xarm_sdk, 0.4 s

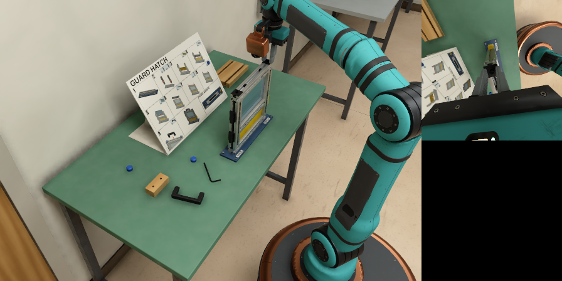R 512 -248 283, 0 0 -100, -100 0 0, 19. Camera 17 824 977, 41 -60 -68, -82 -57 0
arm.set_servo_cartesian([512.0, -248.4, 283.1, -179.8, -0.1, -89.8])
arm.set_gripper_position(144)

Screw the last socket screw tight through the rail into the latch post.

arm.set_servo_cartesian([511.8, -248.7, 283.0, -179.9, -0.1, -86.1])
